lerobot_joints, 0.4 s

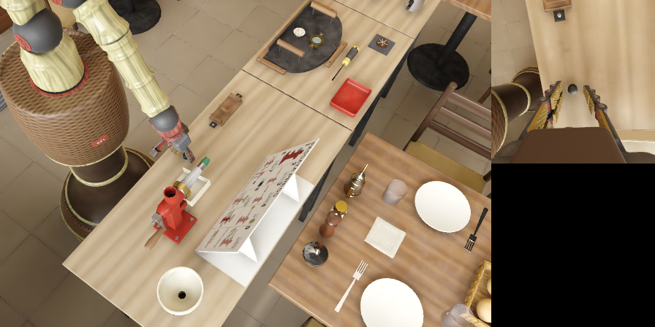R joints -20 -4 77 83 29 25 -106, 416 202 30, -4 20 -98, 98 18 0, 46. Torso joints 321. Base. Camera 1095 -172 1328, -35 35 -87, 63 77 5
{"j1.pos": -20.2, "j2.pos": -4.5, "j3.pos": 77.1, "j4.pos": 82.9, "j5.pos": 28.8, "j6.pos": 24.9, "j7.pos": -106.3, "grip.pos": 35, "t1.pos": 321.0, "forward.pos": 0.0, "left.pos": 0.0, "turn_left.pos": 0.0}

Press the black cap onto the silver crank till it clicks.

{"j1.pos": -20.2, "j2.pos": -4.2, "j3.pos": 77.2, "j4.pos": 82.7, "j5.pos": 28.9, "j6.pos": 24.8, "j7.pos": -106.4, "grip.pos": 7, "t1.pos": 321.0, "forward.pos": 0.0, "left.pos": 0.0, "turn_left.pos": 0.0}
